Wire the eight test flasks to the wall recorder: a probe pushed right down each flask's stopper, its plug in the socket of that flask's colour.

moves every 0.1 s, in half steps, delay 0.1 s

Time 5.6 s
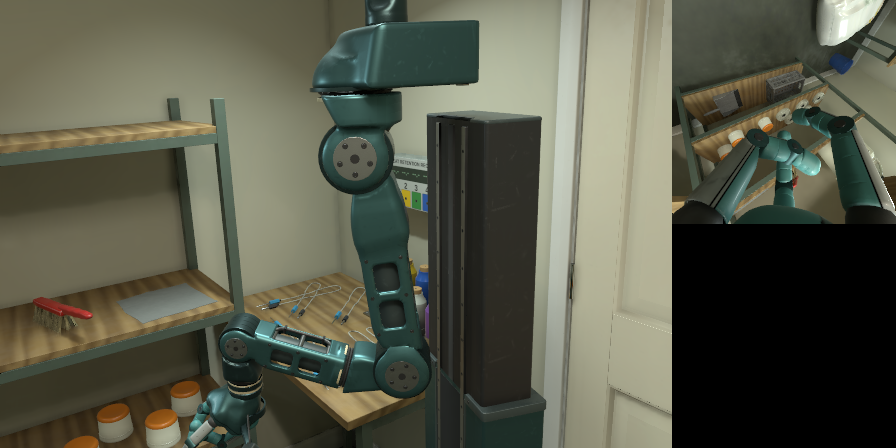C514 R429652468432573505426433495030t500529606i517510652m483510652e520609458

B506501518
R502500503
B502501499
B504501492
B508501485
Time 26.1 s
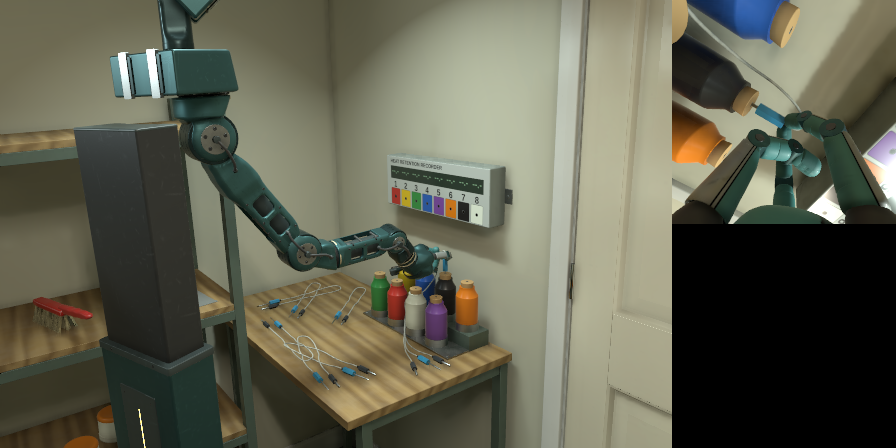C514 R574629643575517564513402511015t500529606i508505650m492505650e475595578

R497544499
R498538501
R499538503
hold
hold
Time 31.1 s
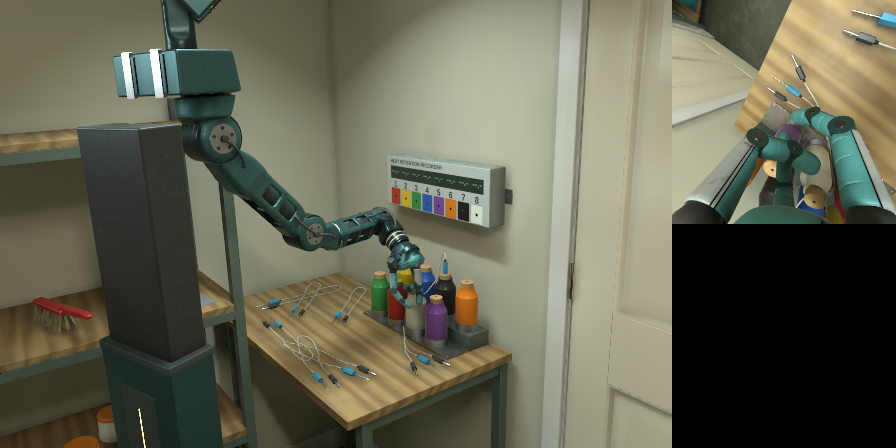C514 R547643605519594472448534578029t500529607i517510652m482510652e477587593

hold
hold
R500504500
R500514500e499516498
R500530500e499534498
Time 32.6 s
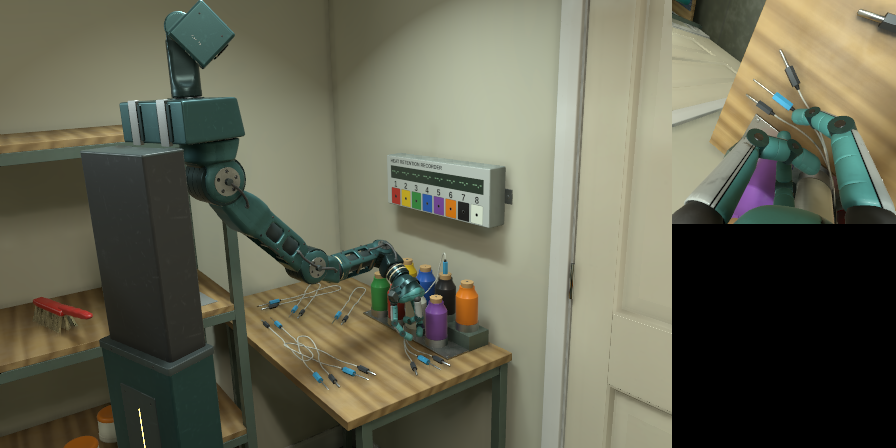C514 R547667605519594471447535578030t500529607i517510652m482510652e477611593

hold
hold
hold
R500504500
R502514499503500501500
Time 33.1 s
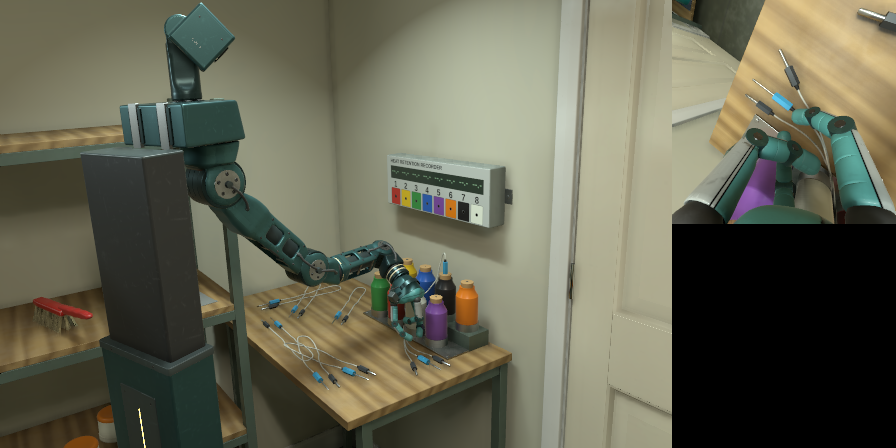C514 R547667605519594471447535578029t500529607i517510652m482510652e477611593

R502524499
R501518497
R500506500
hold
hold
hold
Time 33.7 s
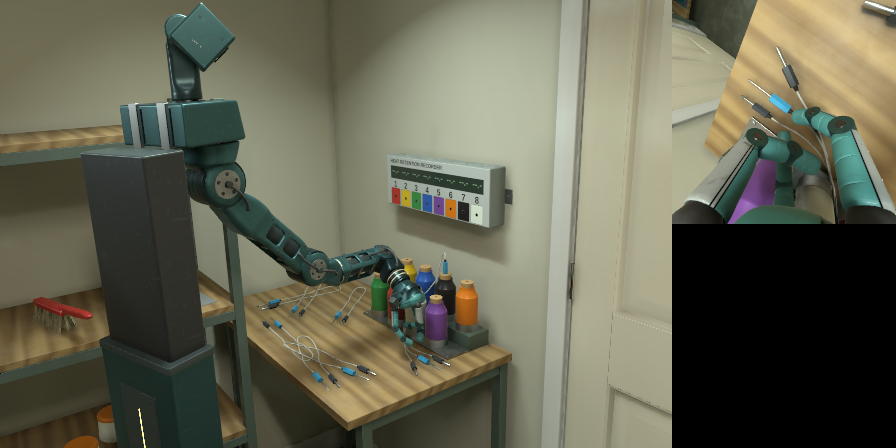C514 R548671605519594472447534578030t500529607i517510652m482510652e478611593

hold
hold
hold
hold
hold
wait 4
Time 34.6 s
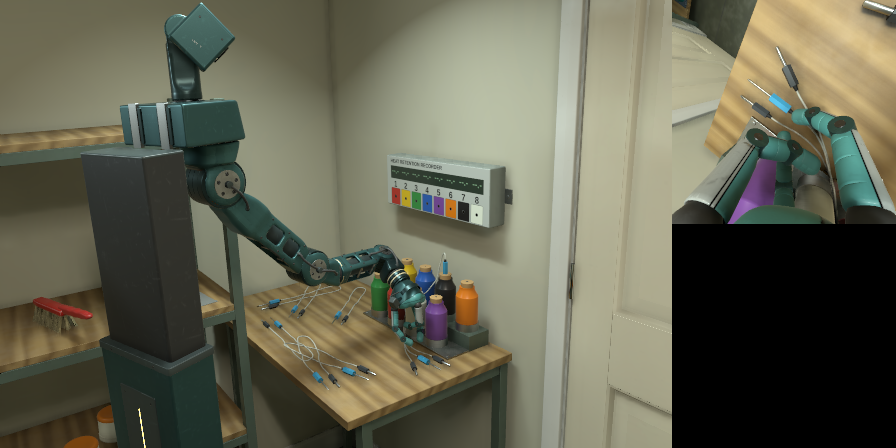C514 R548671605519594472447534578029t500529607i517510652m482510652e478611593

R507520489500490500500
R515538478500482500500
R515540478
R511532487500496500500
R505524497
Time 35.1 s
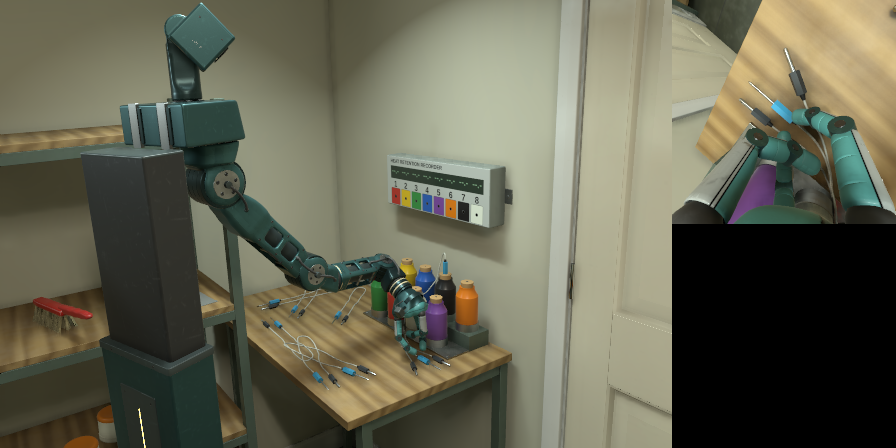C514 R550677601521594474441534574030t500529607i517510652m482510652e478612590

R502518499
R500508500
hold
hold
hold
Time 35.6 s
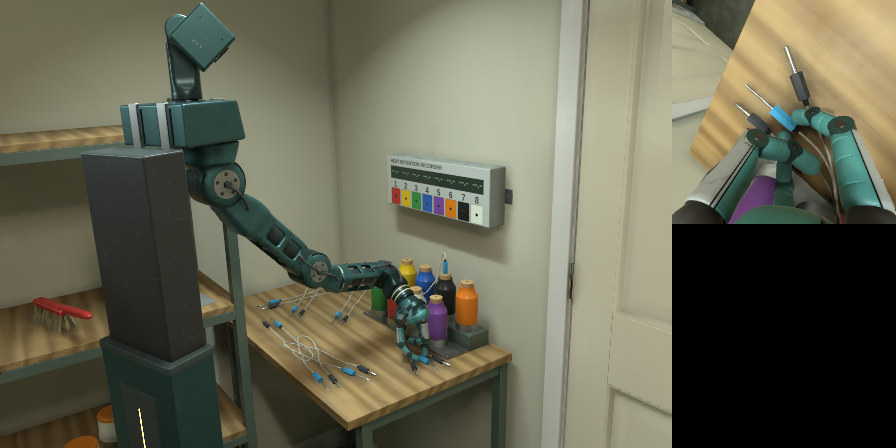C514 R551680601521594474441534573030t500529607i517510652m482510652e479611591

Ri491495500m509495500
Ri483490494m517490494
Ri484491493m517490493
Ri480488487m520488488
Ri478488485m521488485
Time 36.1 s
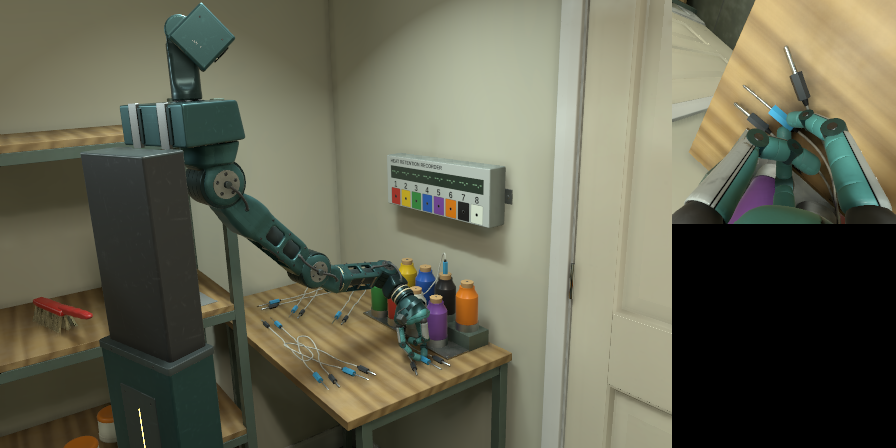C514 R551680601521594474441534573019t500529607i511506652m489506652e478611591

Rm521488485
hold
Rt500500499
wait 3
Rt500500501i496498496m503498496
Ri511506499m489506499
Ri511506498m489506498
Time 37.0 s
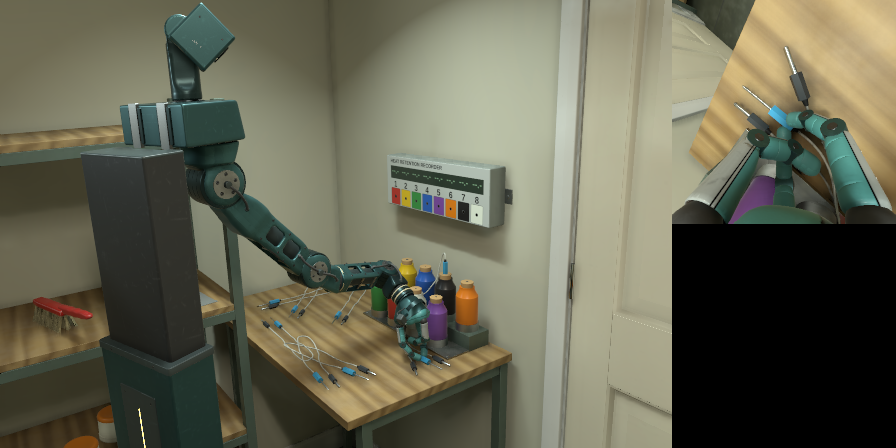C514 R551680601521594474441534573021t500529606i512507650m488507650e478611591

Ri511506498m489506498
Ri504503501m496502501
Ri499499503m501499503
Rt500500499i496498503m504498503
hold
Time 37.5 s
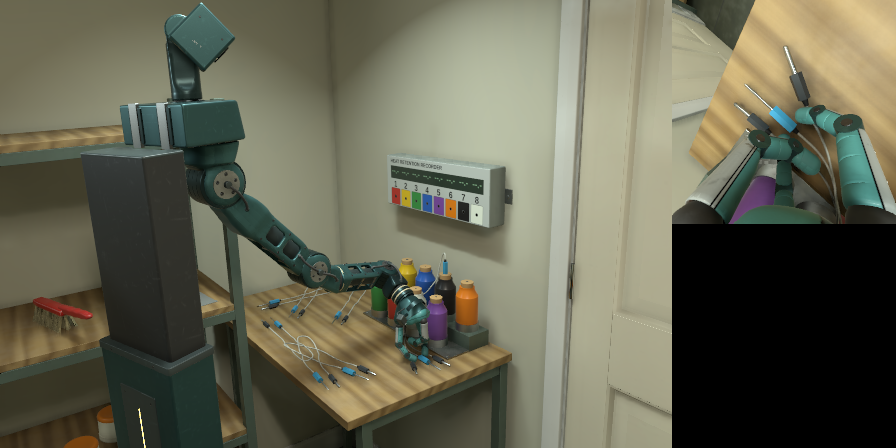C514 R551680601521594474441534573033t500529606i520511652m480512652e478611591

hold
Rt500500501
hold
hold
R500502500
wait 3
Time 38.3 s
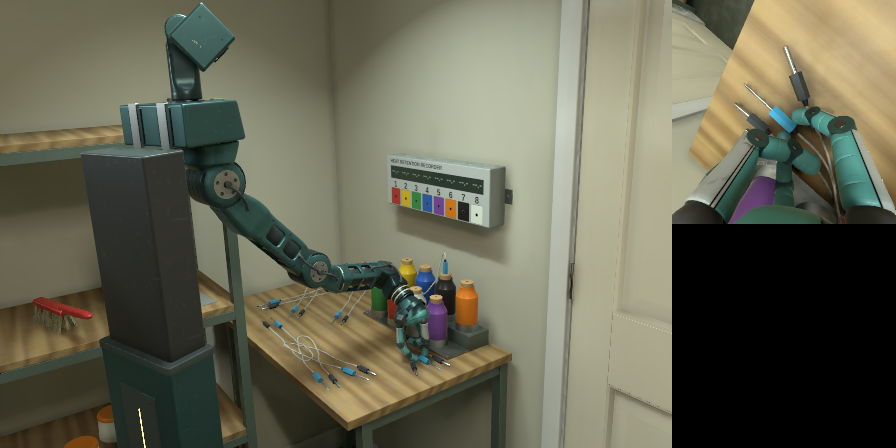C514 R551681601521594474441534573030t500529607i517510652m482510652e479611591

Ri483490494m517490494
hold
Ri484491493m515491494
Ri481489489m518489490
Rm519489489
hold
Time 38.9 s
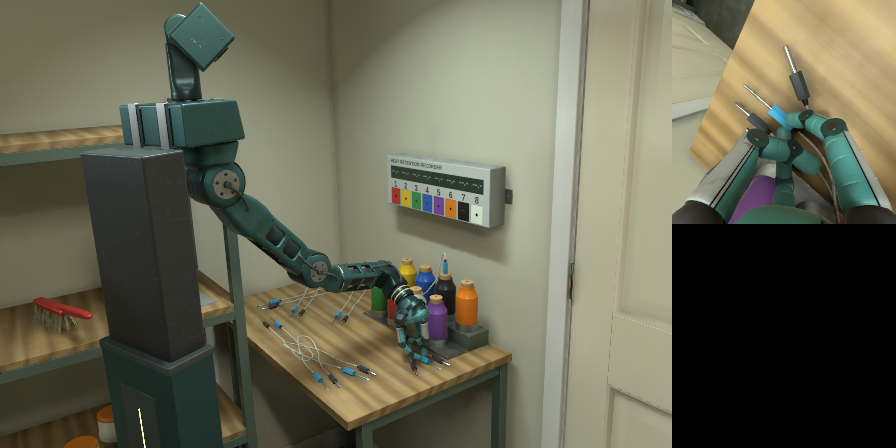C514 R551680601521594474441534573019t500529607i510506652m490506652e479611591

hold
Rm518490489
Rt500500499
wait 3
R499484498
R499464498
R502446496508512498500
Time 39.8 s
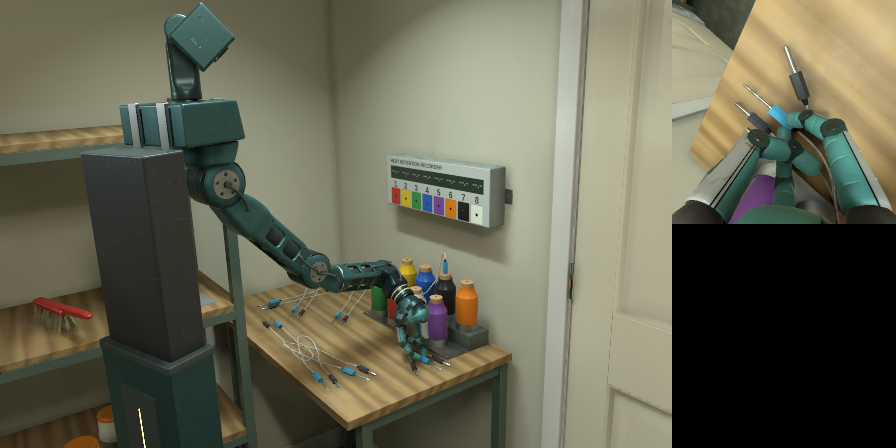C514 R551678601521594474441534573019t500529606i510506652m490506652e477613590

R507436496522526494500
R515428498537536493500
R523422503546540492500
R530416513551540489500
R534416520555538487500
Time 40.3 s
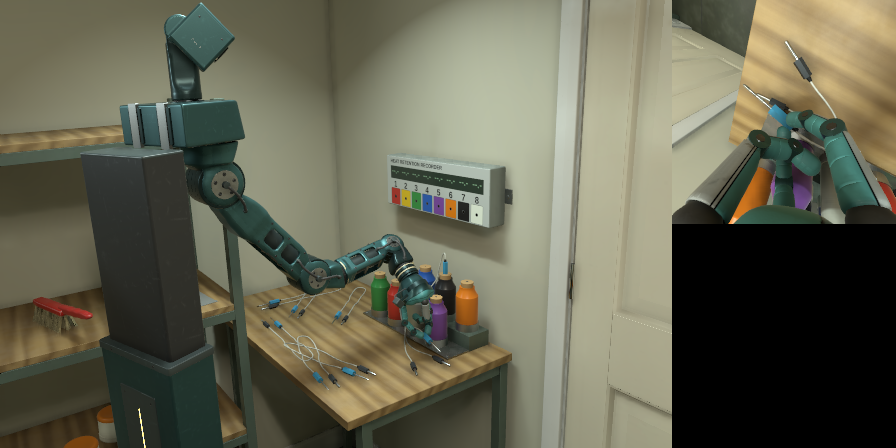C514 R554660602523597496466512593019t500529606i510506652m490506652e480613585

R536416523557534486500
R535416526557530486500
R536416528557530486500
R539418528557528486500
R539418528557528486500
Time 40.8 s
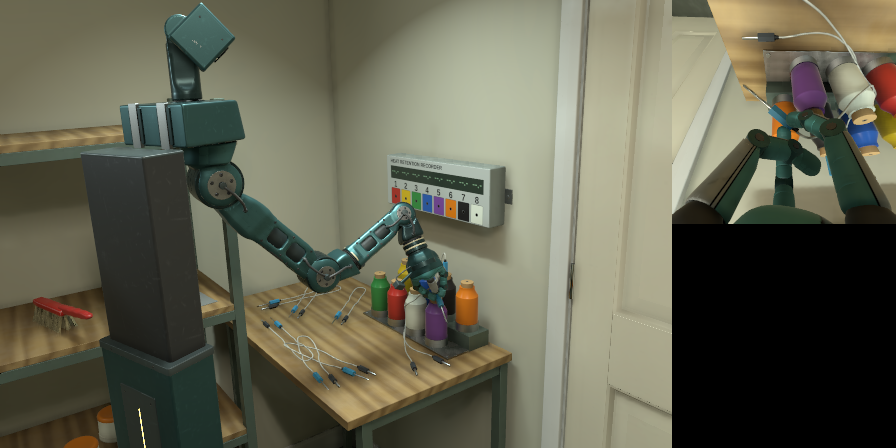C514 R565637610541584535494464593019t500529606i510506652m490506652e487610580

R537420529557528486500
R535424529558528488500
R535430529559528490500
R534444527561528493500
R530460524561528497500
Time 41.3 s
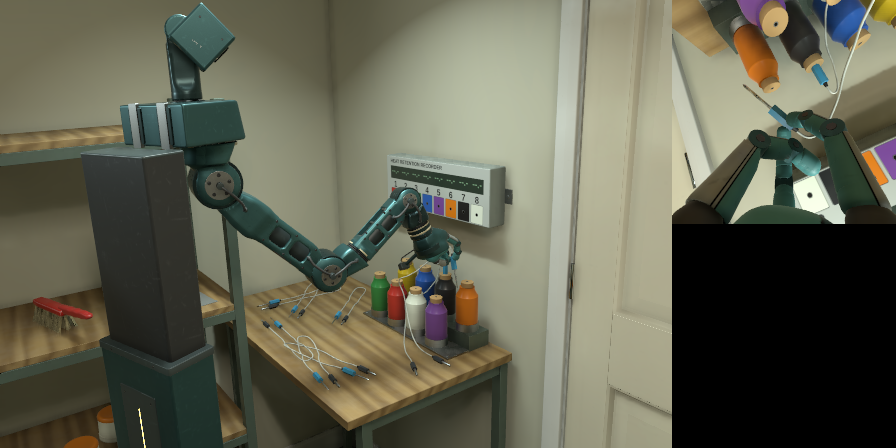C514 R575615618562552558508422562019t500529606i510506652m490506652e490609576

R524484518553526500500
R520504514540520502500
R516522512521510504500
R513530511
R508522507
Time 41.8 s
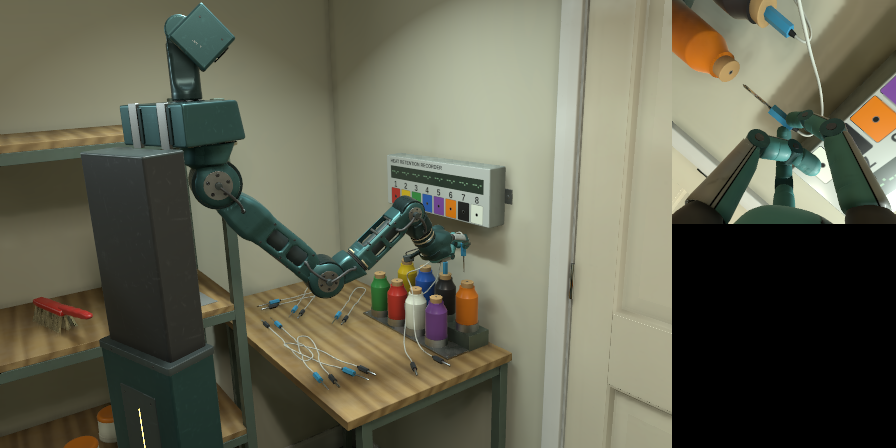C514 R582614623572532561517406529019t500529606i510506652m490506652e488611574

hold
hold
R497500499
hold
hold
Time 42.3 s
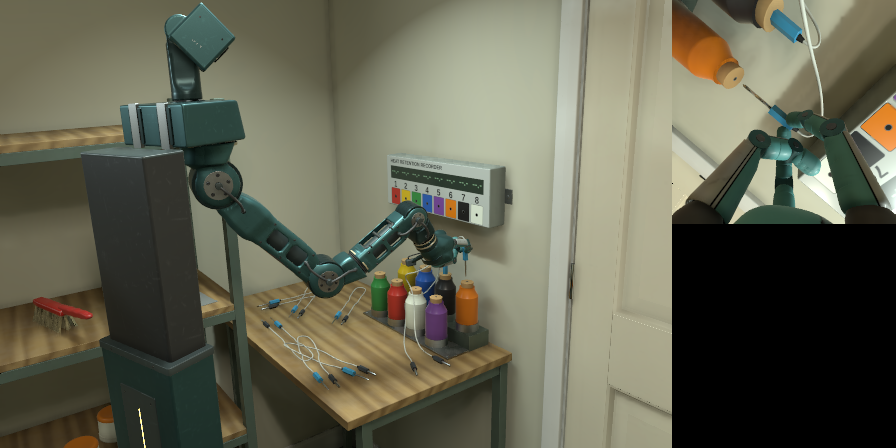C514 R582616623572532561517406529019t500529606i510506652m490506652e488611574

hold
R503502501
R503506501501500502500
R503510498499502503500
R503510498499502503500
R504510500
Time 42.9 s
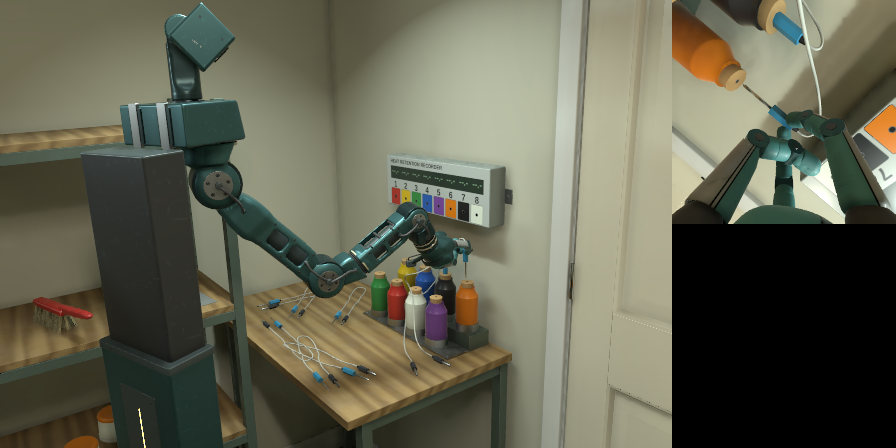C514 R583618623572533561518406529019t500529606i510506652m490506652e488611574

R505510501
R505510501
R504508502
R503510501
R500512500
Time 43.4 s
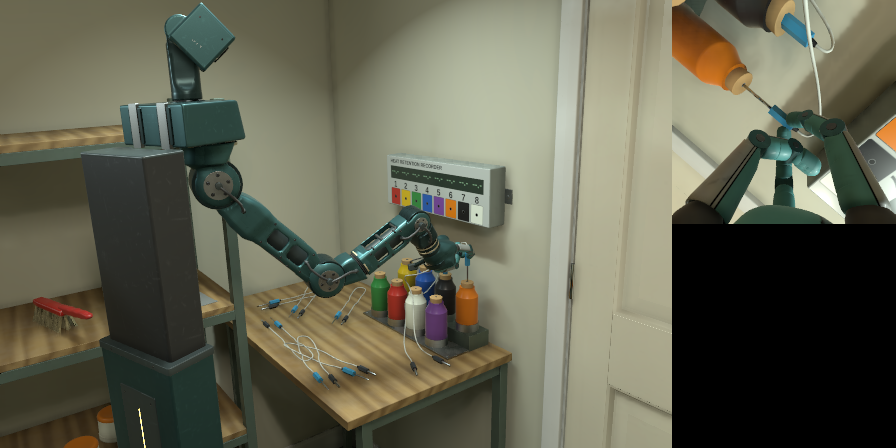C514 R584621623572533561518406529019t500529606i510506652m490506652e488611574

R500512500
R500512500
R500512500
R500512500
R500510500
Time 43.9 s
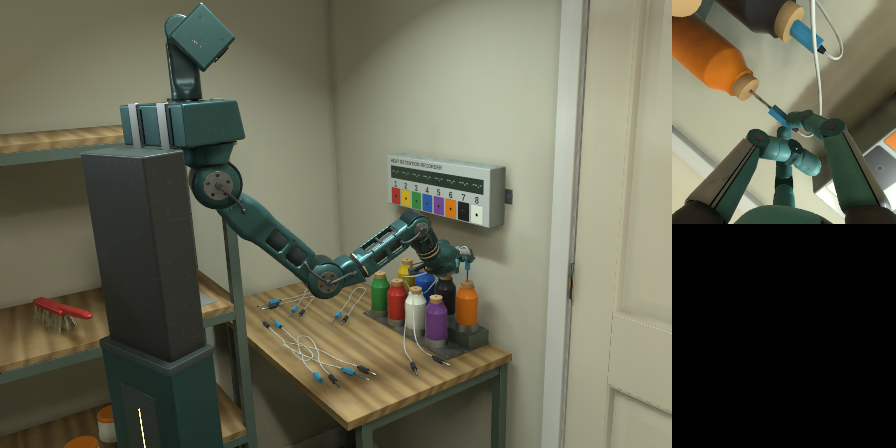C514 R584624623572533561518406529019t500529606i510506652m490506652e487612574

R497512499
R497510499
hold
hold
Ri485492491m514492491
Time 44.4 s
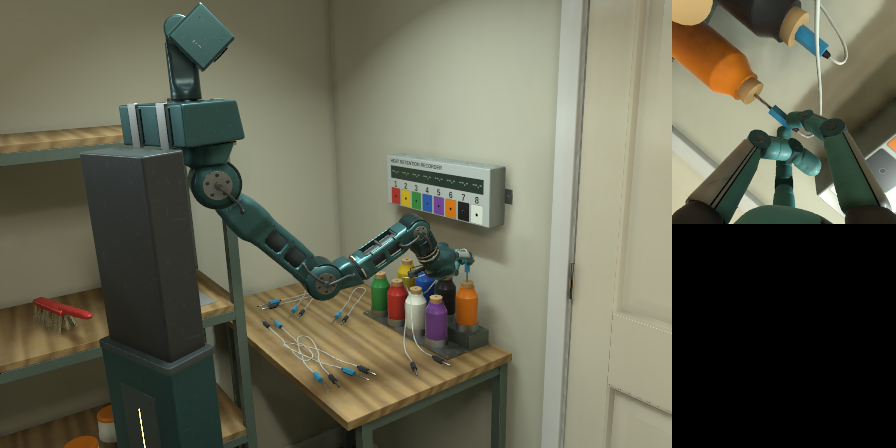C514 R584625623572532561518406529019t500529606i510506652m489506652e486612573

Rt500500501i511506500m489506500
Ri511506499m489506499
Ri511506498m489506498
Ri506503500m494503500
Ri500500502m501500502
Ri497498502m503498502
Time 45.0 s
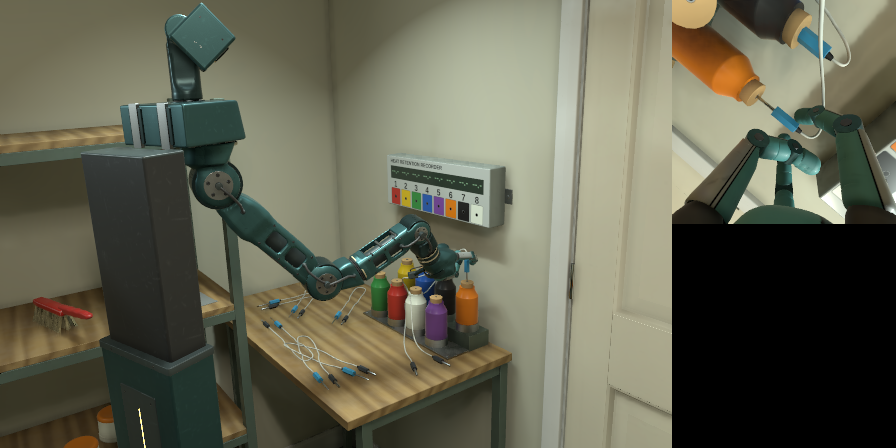C514 R584626623572533561519406529035t500529607i521512651m479512651e486612574

Rm504498501
hold
hold
R501486502
R502474503
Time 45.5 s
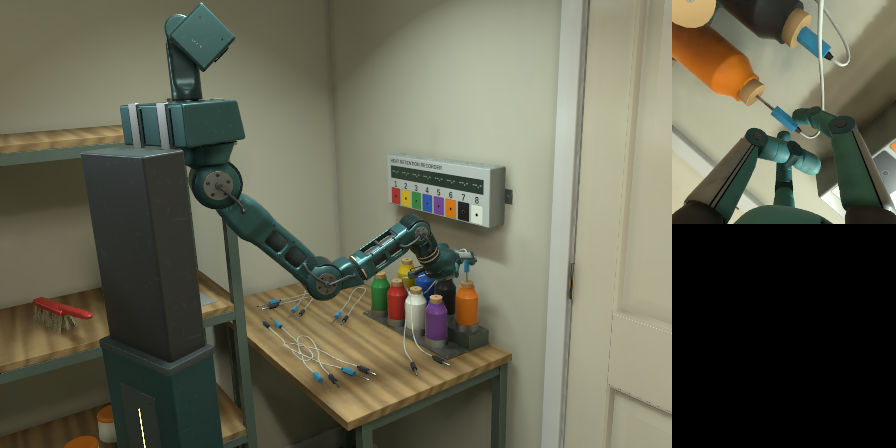C514 R584626623572533561519406529030t500529607i518510652m483510652e487612574

R504476507
R506486506
R505492504
hold
hold
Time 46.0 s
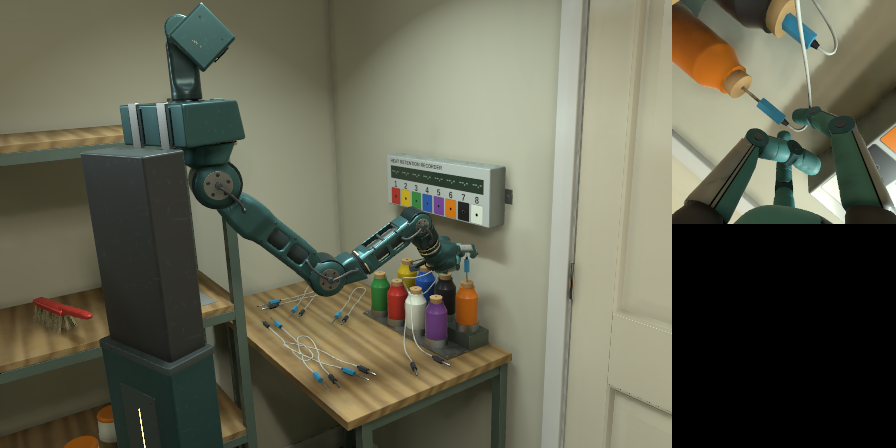C514 R585621625572533561518406529030t500529607i518510652m483510652e489610575

hold
Ri483490494m517490494
hold
Ri485491494m515491494
Ri487492493m514492493
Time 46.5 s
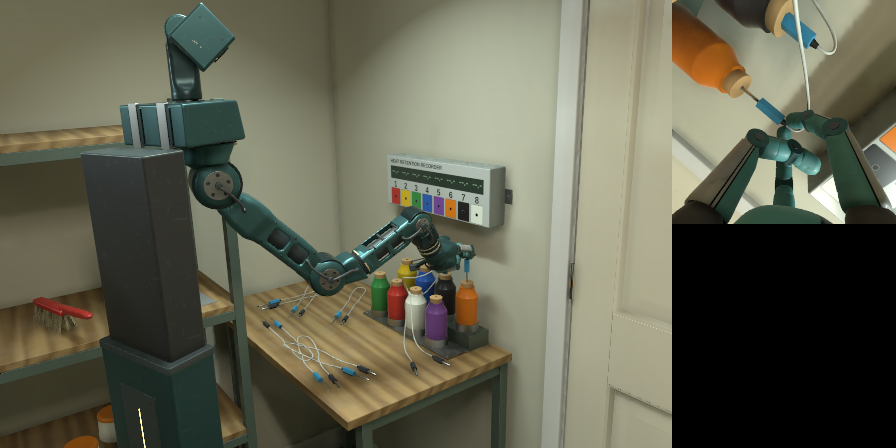C514 R585621625572533561518406529016t500529607i508505650m492505650e489610575

Ri483490490m517490490
hold
hold
Rt500500499
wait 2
R500516500
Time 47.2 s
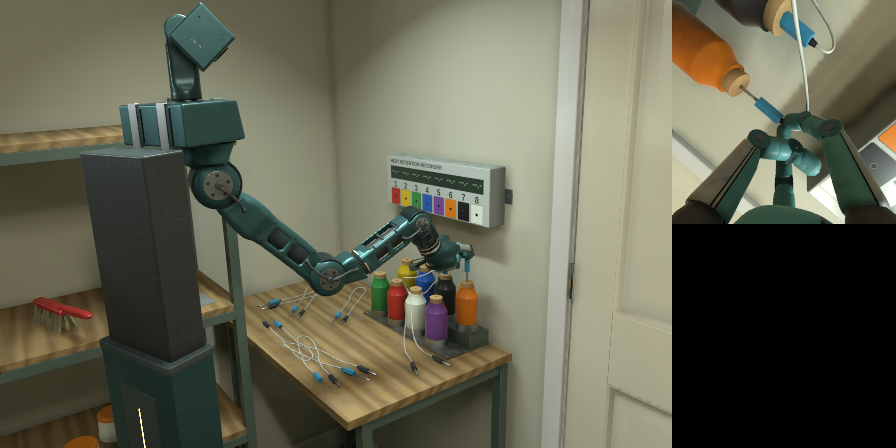C514 R585620624572532561518406529014t500529606i507504651m493504651e489610575

R500526500
R498532501
R498532501
R500540500
R501546502
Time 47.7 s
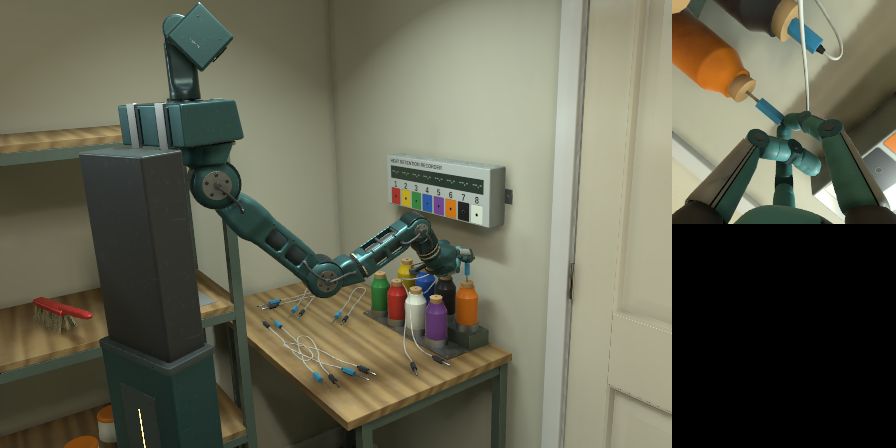C514 R585625624573531561517406528015t500529606i508504651m492505651e487611574

R501546502
R500542500
R500540500
R498546501
R501542502t500500501
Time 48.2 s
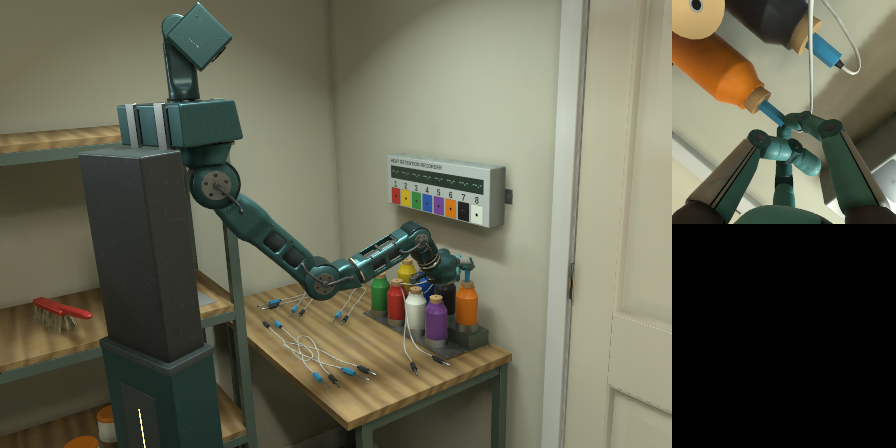C514 R585629624573530561516405527015t500529606i508505651m492504651e486613574

hold
hold
R502520503
R502504503
R502502503
